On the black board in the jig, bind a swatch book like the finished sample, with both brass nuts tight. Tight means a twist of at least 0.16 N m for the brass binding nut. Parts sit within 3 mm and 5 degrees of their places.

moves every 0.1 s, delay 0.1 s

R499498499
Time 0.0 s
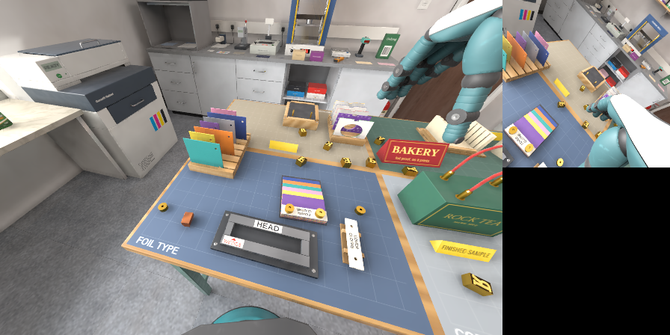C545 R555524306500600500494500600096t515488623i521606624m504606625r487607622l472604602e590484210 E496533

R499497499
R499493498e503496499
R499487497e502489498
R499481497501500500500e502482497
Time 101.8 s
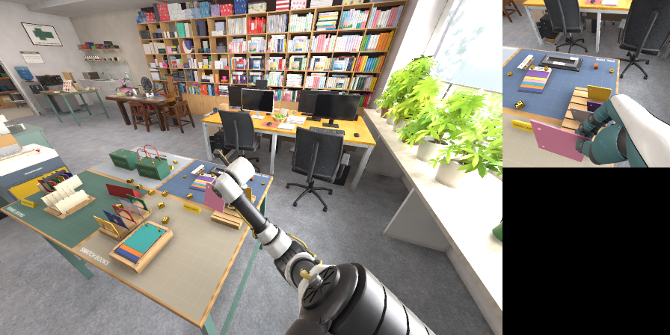C532 R467615385436576505545533583000t515538625i524551626m506553626r490541561l478540555e526623313 E454532

R459504480481514524500
R461503481480515523500
R462502482479515521500
R464503484478516521500
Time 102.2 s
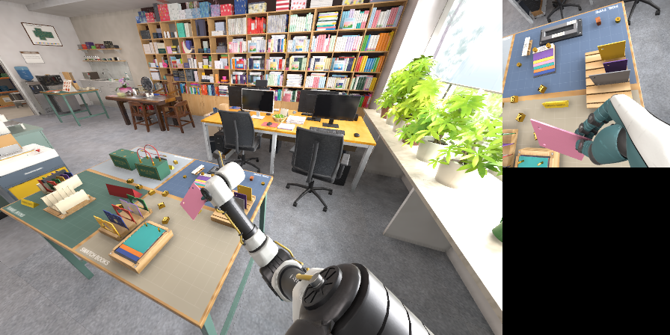C532 R450617377415552502543567560000t515538625i524551626m506553626r490541561l478540555e517625309 E454532

R466506487478516520500
R469511493478517519500
R472517499477516518500
R473523502475514517500
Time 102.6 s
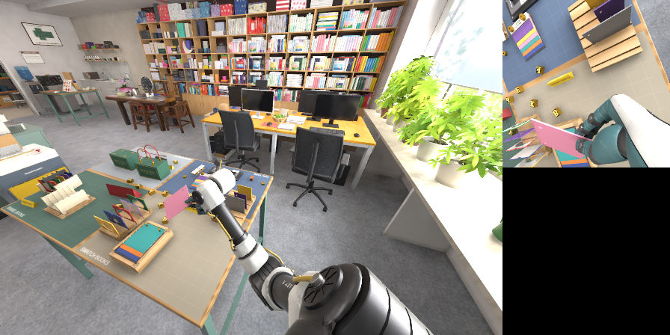C532 R438619374405531509532589531000t515538625i524551626m506553626r490541561l478540555e512627305 E454532

R474528503474510515500
R477525502476506513500
R481519499479502511500
R488510497485500508500
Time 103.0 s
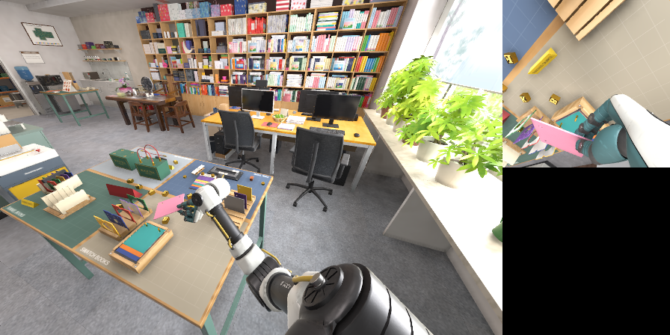C532 R426630375402513516512599490000t515538625i524551626m506553626r490541561l478540555e511626306 E454532

hold
hold
R500498498
hold
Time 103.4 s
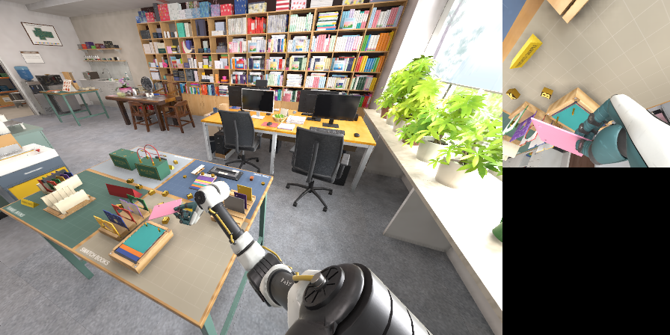C532 R424631375402510515507598480000t515538625i524551626m506553626r490541561l478540555e512625307 E454532

hold
B501504497
R500498499 B503511493
B505519487
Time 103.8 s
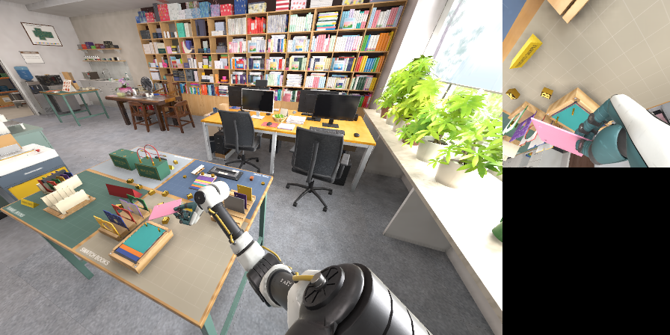C532 R423632375402510515507598480000t515538625i524551626m506553626r490541561l478540555e511625307 E454532

B506526482
B508533478
B510539474
B512545469
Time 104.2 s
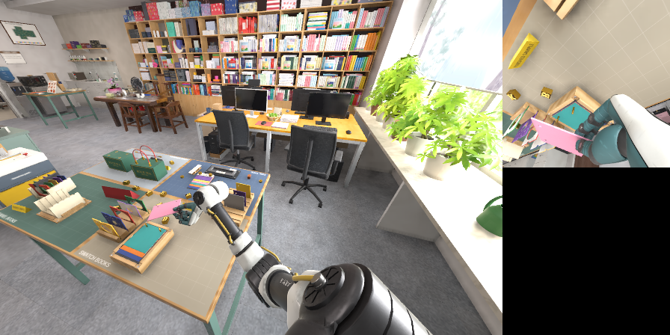C532 R423631374402510515507598481000t515538625i524551626m506553626r490541561l478540555e509625305 E454532

B514551464
B515555461
B516559459
B518563456
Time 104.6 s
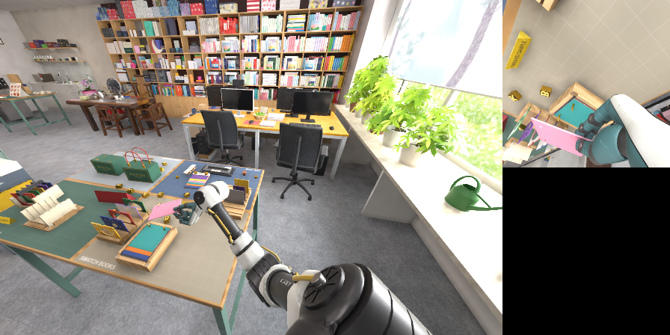C532 R423631375402510515507598481000t515538625i524551626m506553626r490541561l478540555e511625307 E454532

B519565455
B519567453
B519568453
B519568453
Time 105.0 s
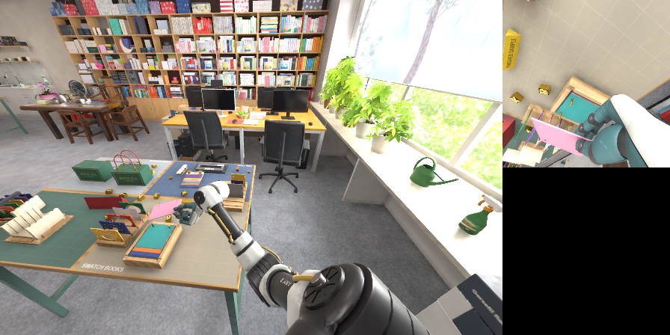C532 R423631375402510515507598481000t515538625i524551626m506553626r490541561l478540555e511625308 E454532

B518566454
B518565455
B518563456
B516559459
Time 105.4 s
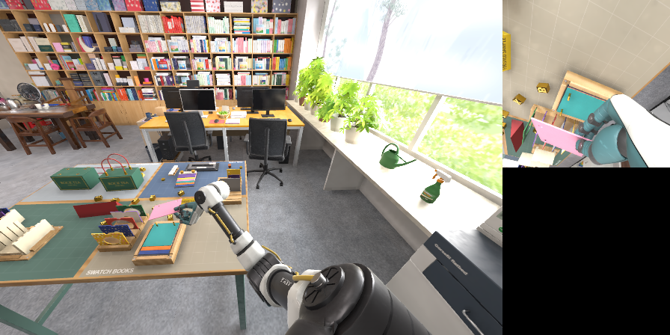C532 R424631375402510515507598481000t515538625i524551626m506553626r490541561l478540555e512625308 E454532

B515555462
B514551465
B512545468
B510539473
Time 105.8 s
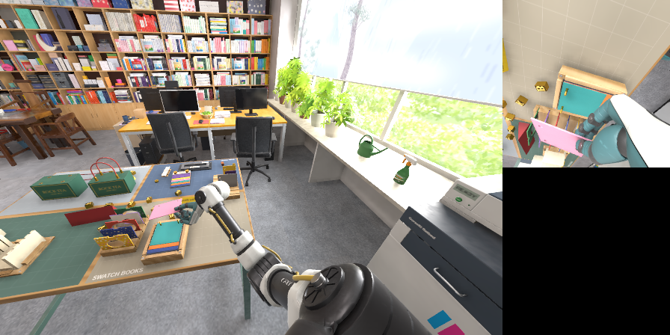C532 R424632376402510515507598481000t515538625i524551626m506553626r490541561l478540555e512625308 E454532

B509534477
B507526482
B504518487
B502511492
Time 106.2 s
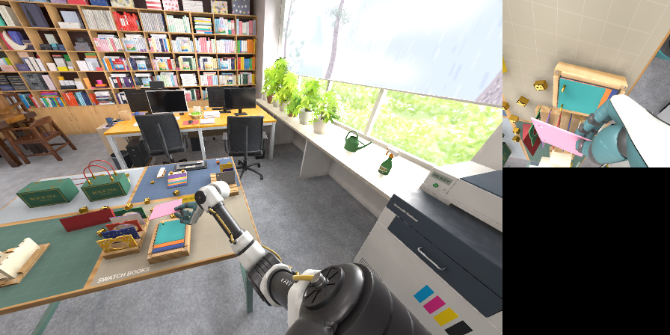C532 R424632376402510515507598481000t515538625i524551626m506553626r490541561l478540555e513625309 E454532

hold
hold
hold
hold
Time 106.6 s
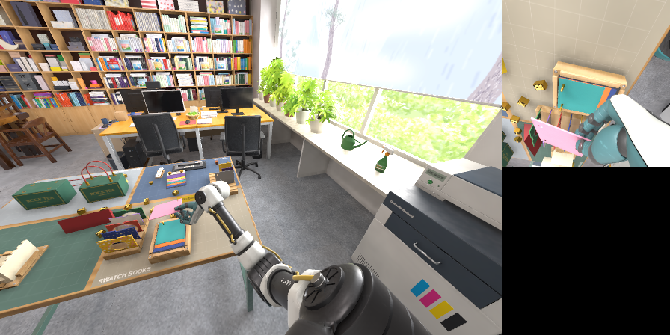C532 R424632375402510515507598481000t515538625i524551626m506553626r490541561l478540555e512625308 E454532

hold
hold
hold
hold
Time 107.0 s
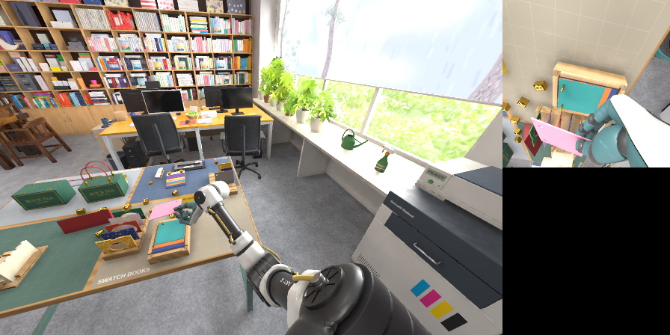C532 R423632375402510515507598481000t515538625i524551626m506553626r490541561l478540555e511625307 E454532

hold
R500509497499500501500
R498521495498501503500
R498531493498501504500
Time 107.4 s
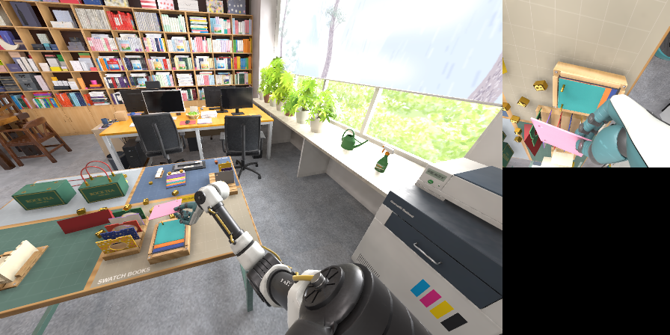C532 R423634375402509515506598480000t515538625i524551626m506553626r490541561l478540555e512626306 E454532

R498534493497501505500
R499531493497501504500
R499526494498501503500
R500515496499500502500
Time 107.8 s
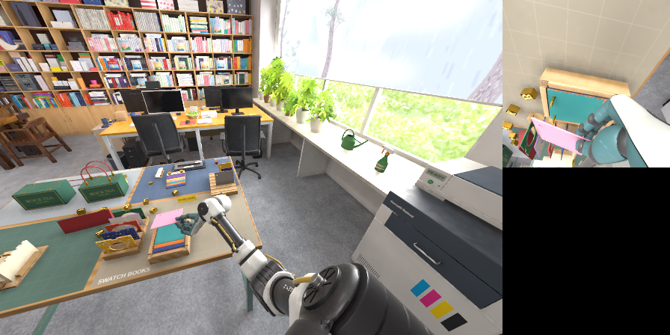C532 R422647373401504516500597476000t515538625i524551626m506553626r490541561l478540555e514629302 E454532

hold
R500498499
hold
hold
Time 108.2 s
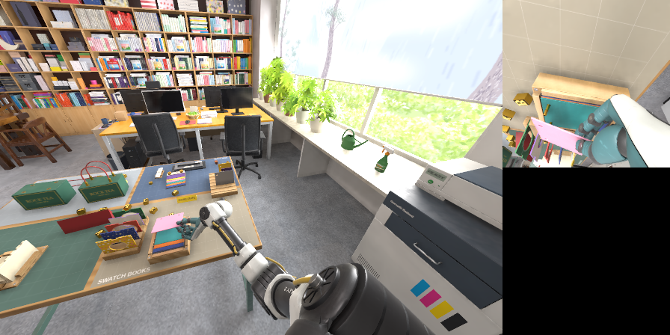C532 R422650372401503516499597475000t515538625i524551626m506553626r490541561l478540555e515629302 E454532

hold
hold
R500497498
hold
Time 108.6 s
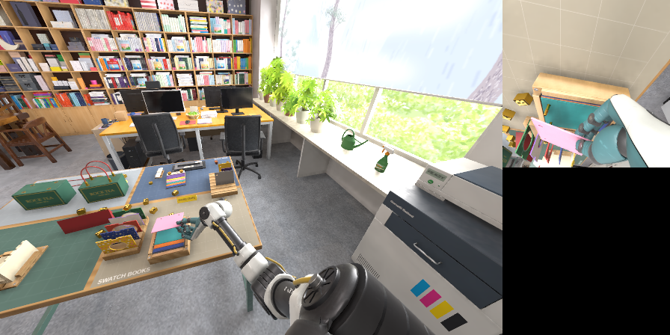C532 R422650372401503516499597475000t515538625i524551626m506553626r490541561l478540555e514629302 E454532

hold
hold
R500504499500500501500
R500509499
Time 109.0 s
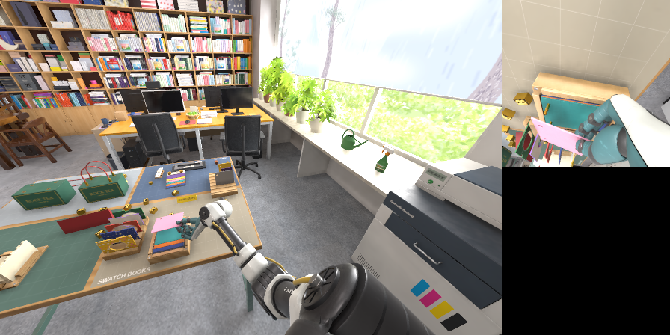C532 R422650372401503516499597475000t515538625i524551626m506553626r490541561l478540555e515629302 E454532

R500510499500500501500
R500506498
R500504498501500501500
R500503498
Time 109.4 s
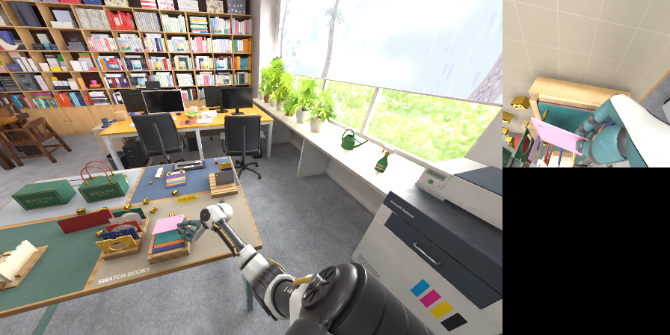C532 R422654372401501516497597475000t515538625i524551626m506553626r490541561l478540555e515629301 E454532

R500503499499500500500
R500502499498500499500
R500500500496500499500
R500499500494500498500
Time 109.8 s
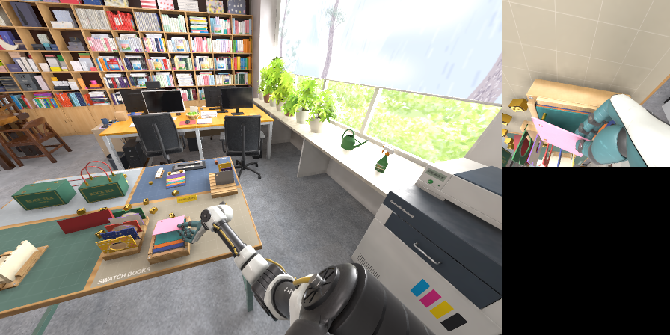C532 R422655372401501516497597474000t515538625i524551626m506552626r490541561l478540555e514629302 E454532

R500499499
hold
hold
R500498497t501506498i499497499m500499499
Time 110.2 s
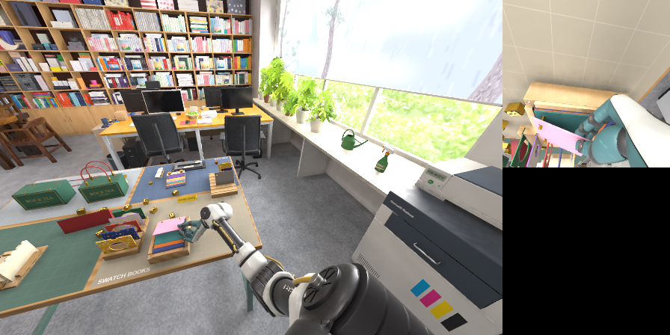C532 R422656372401504515499595469000t515538625i524551626m506552626r490541561l478540555e514628303 E454532

R501498495t500502500i500499500m500499500
R503498487t500499500i500501500m500501500
R507496479t500497500i500503500m500503500
R517490481t500495499i500506500m500505499
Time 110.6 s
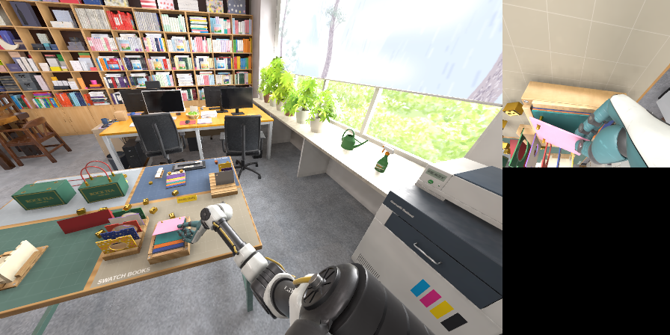C532 R423655369401504515499595469001t516536626i524551626m506553626r490541561l478540555e516630299 E454532

R525483490t499493499i501513500m500509500r500500502l500500502
R521476499t499497499i500512501m500506500l501499503
R512474503t500500499i500506498m500503500r500500502
R503481503t500502500i500501499r500500502l500500502
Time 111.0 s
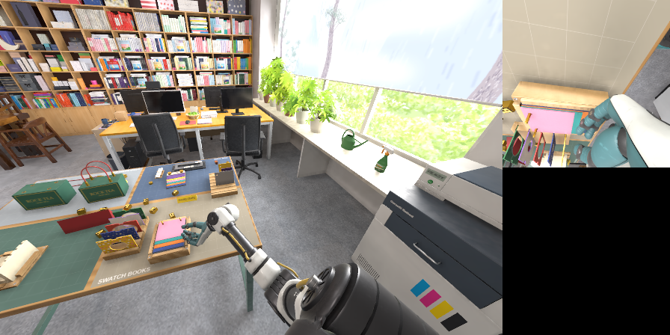C532 R431649366401504516499595469015t515531624i524561626m506561625r490541563l479539558e525631301 E454532

Rr500500502l500500501
Rr500500502l500500501
hold
hold
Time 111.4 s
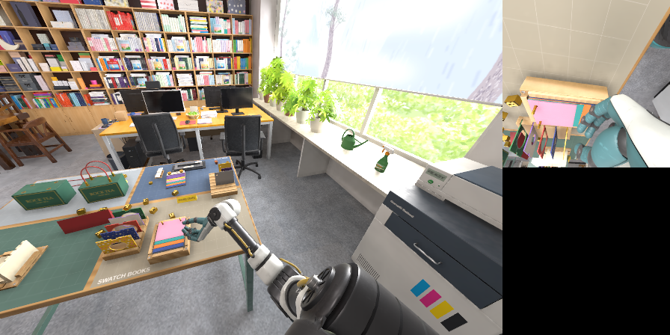C532 R431646367401504515499595469014t515532625i524561625m506561625r490541565l478539559e526630301 E454532

Rt500499500i500502500m500499500
Rt500490502i499513503m499492494
Rt499474502i498529502m499482476
Rt500463500i496536499m499485461
Rt500467496i493530495m501494462
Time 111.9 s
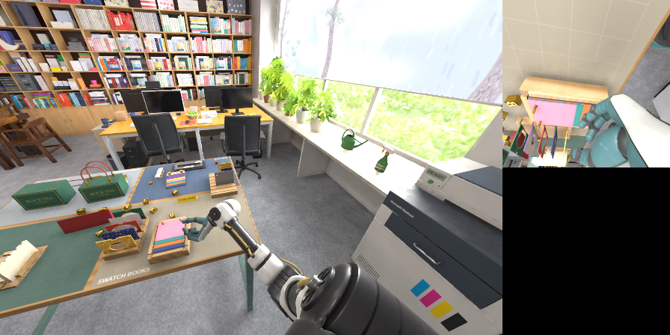C532 R431646367401504515499595469027t515521627i523576628m505550615r490541566l478539559e526630301 E454532

Rt501480496i494516496m501500478
Ri496505498m501499491
Rm500500495
hold
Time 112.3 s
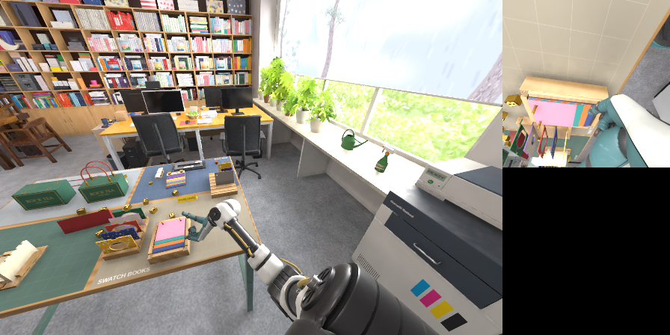C532 R431646367401504515499595469070t515489623i516604624m506543577r490541566l478539559e526630301 E454532

R505499504503500498500t500511501i499488501
R514500514509499495500
R525501525516497491500t500514500i500486500
R533500533521496487500t500512500i500488500
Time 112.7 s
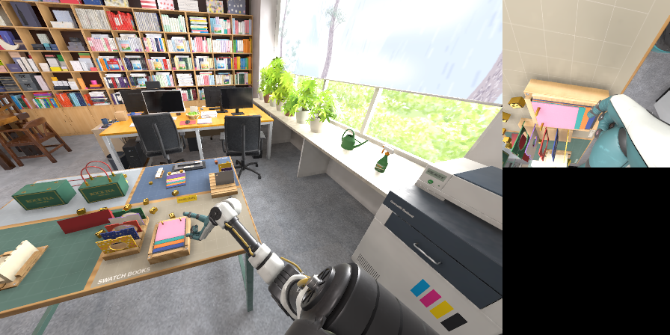C532 R434646370401506515502597474057t515497624i515594625m506544574r490541566l478539559e527630302 E454532

R537498537523495485500t500513500i500487500
R539495538523494484500t500514500i500487500
R539492537523493483500t500512500i500488500
R539490536524492482500t500510500i500488500
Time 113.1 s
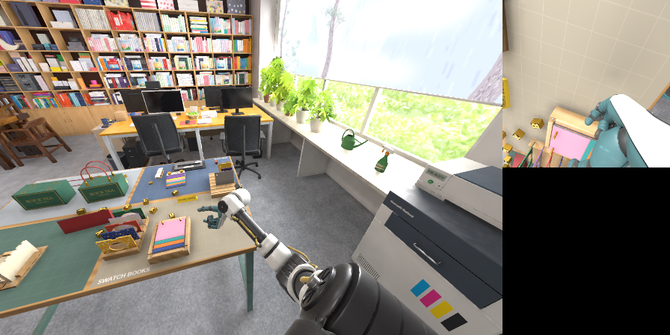C532 R448647384403521512522597505034t515513624i515579625m506544574r490541566l478539559e533626309 E454532

R539487535524491481500t500508500i500488500
R538483534524490481500t500509500i501489500
R536480533524489480500t500510500i500495500
R533480531523487480500t500502499i500496499
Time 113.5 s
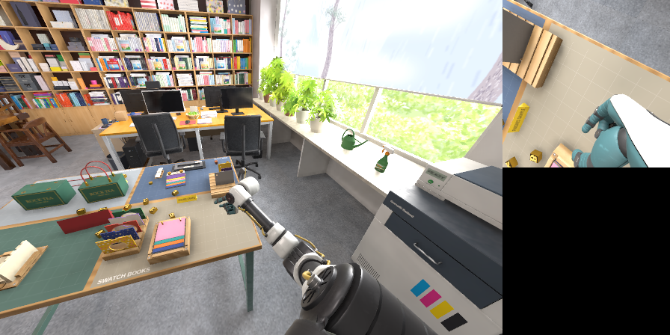C532 R465643399410542510542582539014t515525624i515564626m506544574r490541566l478539559e538621315 E454532

R530480528522486480500t501515495i502482494m500500498r500500498l501500499
R529481527521486479500t500503499i500496499m500500501r500499500l501500500
R529481525519486478500t501517495i502486494m500500499r500500499l500500499
R531481525518485477500t499496503i498509503m500500501r500500501l500500501
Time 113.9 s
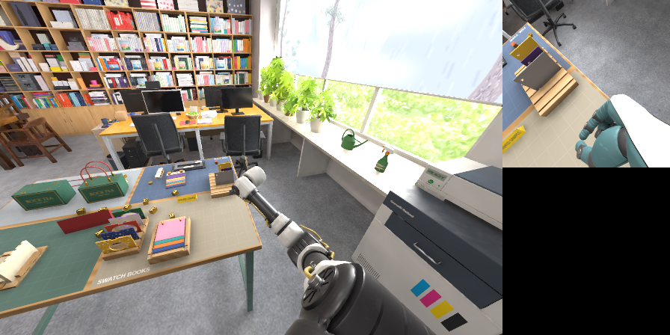C532 R478637411423563510551551569000t516536622i517551622m506544573r490540565l479539559e541616319 E454532

R532481524517485477500t500503499i500497499m500500499r500501500l501500500
R533481523516486476500t500497501i500503501m500500497r500500497l501500497
R531483520514488477500t500496501i499507502m500500501r500500501l500500501
R527484516511490480500m500500502l500500501
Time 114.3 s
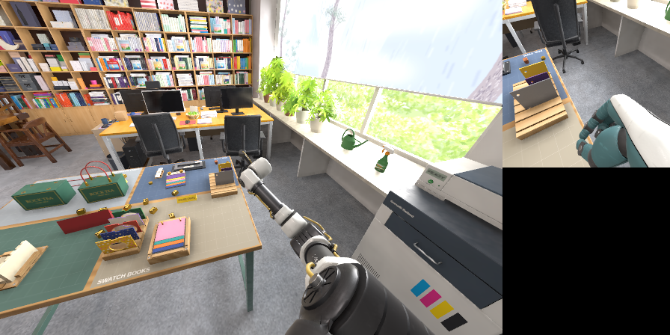C532 R494630423448584514544512589000t515537622i517553623m506544572r490540564l479539557e544610324 E454532

R519488511507494486500m500500502r500500502
R509493504t500499501
R502498500501499498500
hold
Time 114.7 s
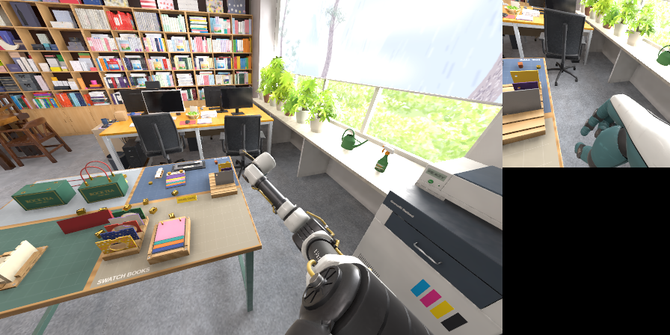C532 R501626427461590518538498593004t515533624i516560625m506544574r490540566l479539559e545609325 E454532

hold
hold
B500498501
B499495503
B498492506
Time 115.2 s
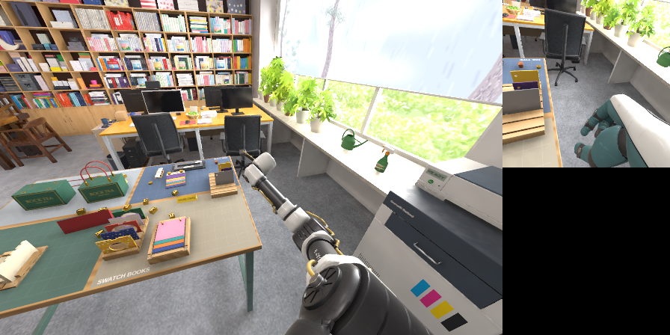C532 R501626427462591518537497593004t515533625i516560625m506544574r490540566l479539559e545609325 E454532

B497488509
B497485511
B496481513
B495478515
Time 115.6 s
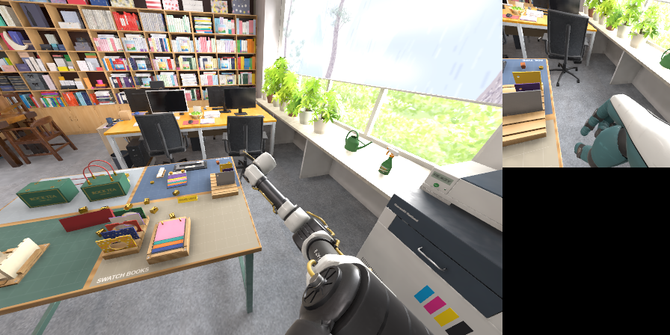C532 R501627427462591518537498593004t515533625i516560625m506544574r490540566l479539559e545609326 E454532

B495476518
B495473520
B494470521
B493467523
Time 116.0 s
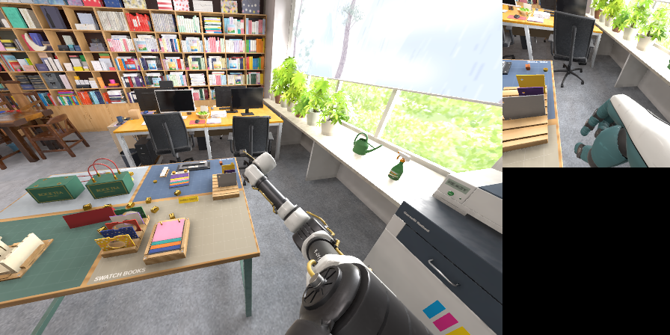C532 R501626427462591518537497593004t515533625i516560625m506544574r490540566l479539559e545609326 E454532

B493465525
B492462527
R500498499 B492461527
B492460529
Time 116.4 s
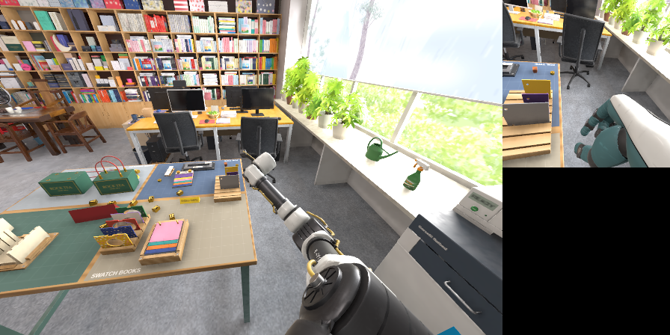C532 R501627427462591518537498593004t515533625i516560625m506544574r490540566l479539559e545609325 E454532

B492458530
B492456531
B491455532
B491455533
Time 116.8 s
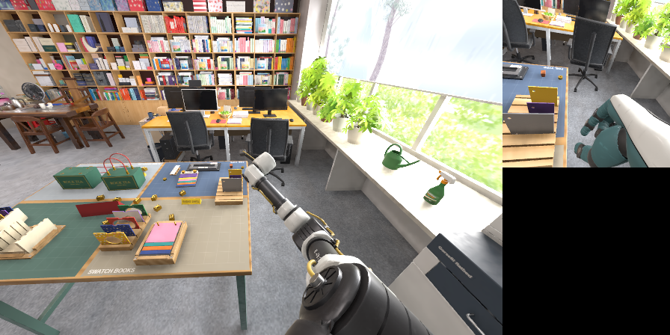C532 R501626427462591518537497593004t515533625i516560625m506544574r490540566l479539559e545609326 E454532

B491454533
B491453533
B491453533
B491454533
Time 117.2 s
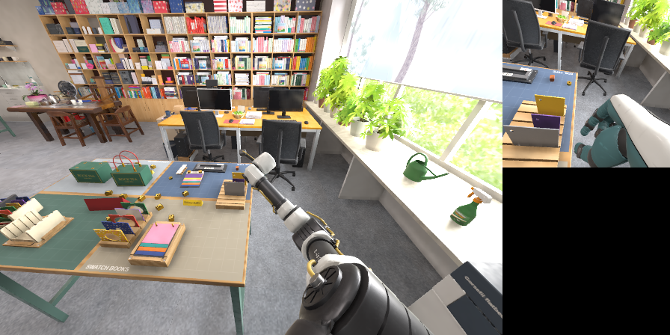C532 R501626427462591518537497593004t515533625i516560625m506544574r490540566l479539559e545609325 E454532

B491455532
B491456531
B492457531
B492458530
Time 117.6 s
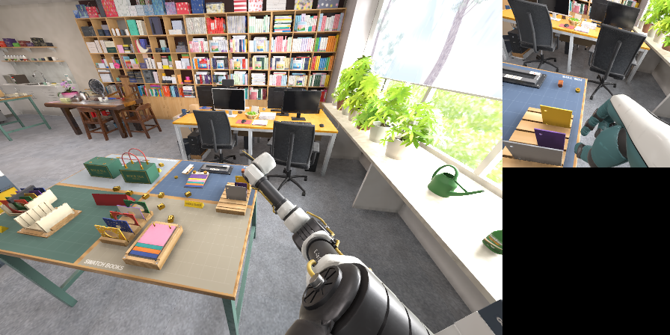C532 R501626427462591518537498593004t515533625i516560625m506544574r490540566l479539559e545609327 E454532

B492459529
B492462527
B493464526
B493466524
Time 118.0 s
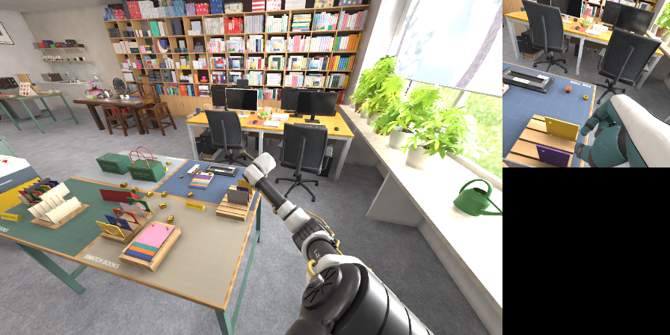C532 R501627427461591518537498593004t515533625i516560625m506544574r490540566l479539559e544609325 E454532

B493468523
B494471521
B495474519
B495476517
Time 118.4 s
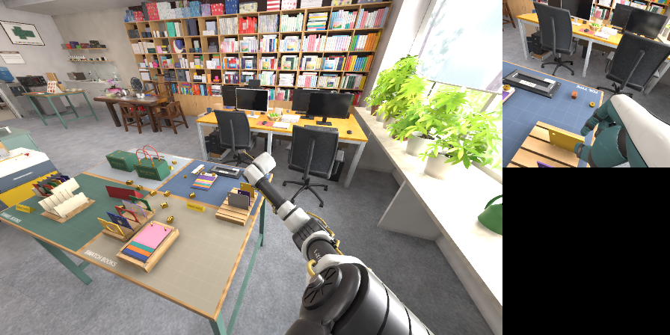C532 R501626427461591518537498593004t515533625i516560625m506544574r490540566l479539559e545609326 E454532

B496479514
B496482512
B497486510
B498490508
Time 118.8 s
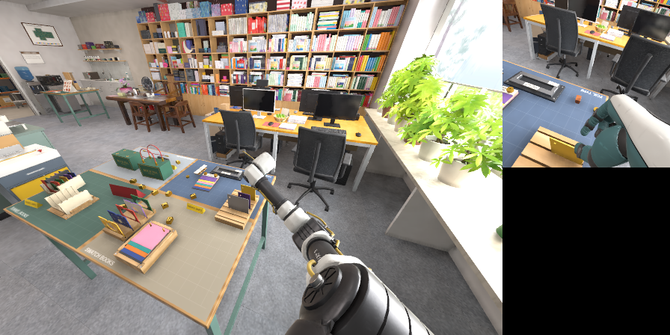C532 R501627427462591518537498593004t515533625i516560625m506544574r490540566l479539559e545609325 E454532

B499493505
hold
hold
hold
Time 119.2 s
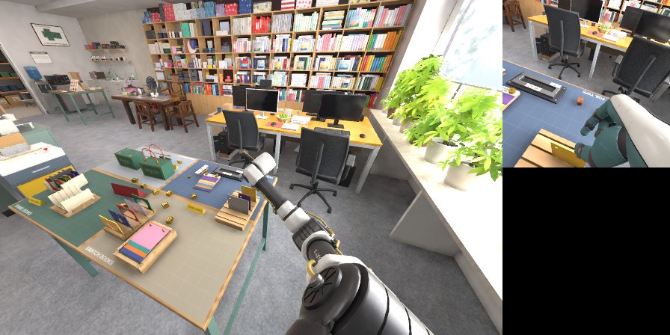C532 R501626427462591518537498593004t515533625i516560625m506544574r490540566l479539559e544609325 E454532

hold
hold
hold
R505504498
